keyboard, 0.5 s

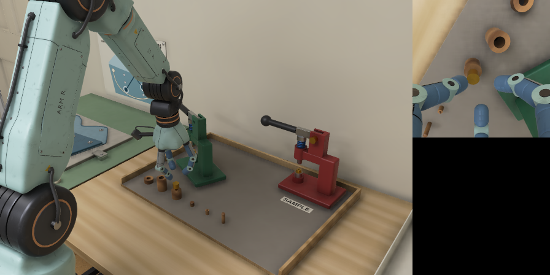R -97 559 916, 6 100 8, 59 -10 80, 35, tips 0 -26 146, 22 13 147, -22 13 147. Base. Camera 653, -1 45 89, 100 3 0

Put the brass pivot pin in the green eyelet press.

> a1 f12 s4
